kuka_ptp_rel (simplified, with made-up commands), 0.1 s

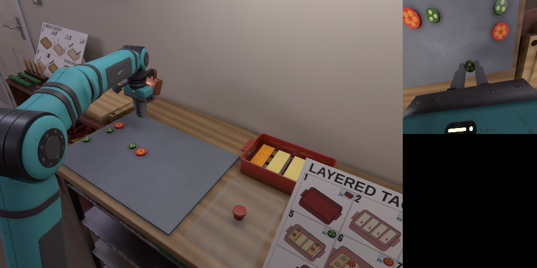R joints -47 10 88 0 82 26, 538 516 81, 0 0 -100, -37 93 0, 22. Camera 208 -360 620, 48 67 -57, 82 -56 3

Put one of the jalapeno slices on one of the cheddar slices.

PTP_REL {A1 2.27, A2 -0.48, A3 0.22, A4 0.02, A5 0.21, A6 -1.53}
GRIP(20.1)
